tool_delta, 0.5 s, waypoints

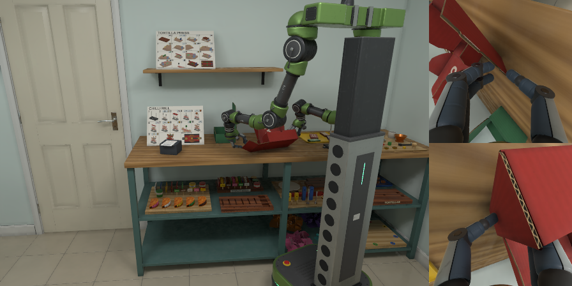R 532 580 1980, -41 91 7, -86 -36 -36, 4, tips 0 -11 141, 12 9 144, -12 10 145. L 182 592 1867, 63 69 34, -69 71 -16, 20, tips 0 19 145, 12 -18 147, -12 -18 147. Base. Camera 1542, 0 30 95, 100 1 0

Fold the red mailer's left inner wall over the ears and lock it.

R500499501500500500496t500517491i500486493m500484492 L505521535500500506499t500500500i500500499m500500500 B500500500
